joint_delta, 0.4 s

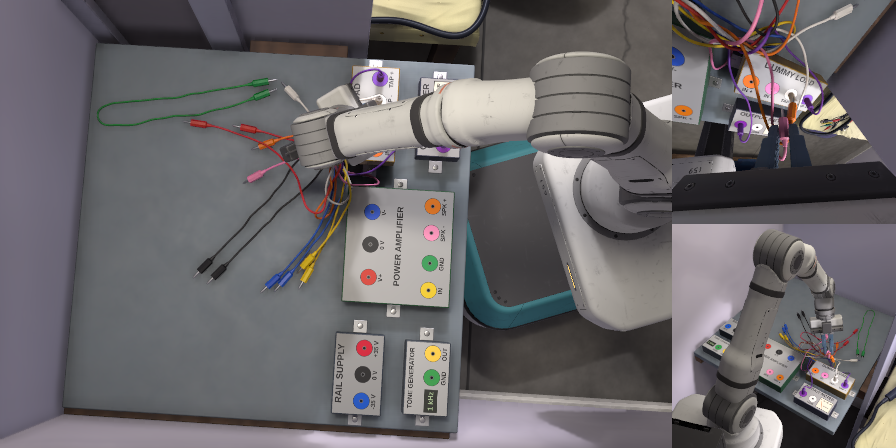R joints 20 28 112 155 -61 -15, 426 -221 160, -41 -25 -88, 23 -96 16, 11. Torso joints 507. Base. Camera 551 51 1427, -2 -9 -100, -96 27 -1

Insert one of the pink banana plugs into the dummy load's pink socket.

R507625431516412474489 B500500500
